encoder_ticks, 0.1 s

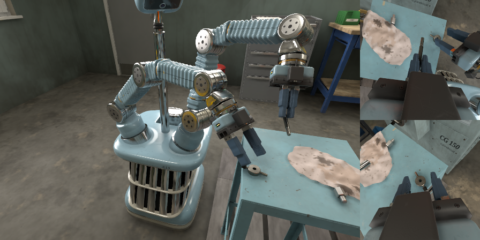R joints -73 59 -21 48 2 43 8, 430 429 840, 47 60 -65, 79 -61 0, 50. L joints 59 -21 8 89 17 75 -52, 326 505 919, 56 3 -83, 7 -100 1, 9. Torso joints 255. Camera 848 370 1190, -81 -26 -53, -29 96 -2
1216,2718,1805,2591,2065,2541,2145,50,2724,1809,2143,3056,2245,2897,1458,9,255

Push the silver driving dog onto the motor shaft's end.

1222,2740,1808,2587,2067,2519,2147,50,2724,1809,2142,3056,2245,2897,1458,0,255
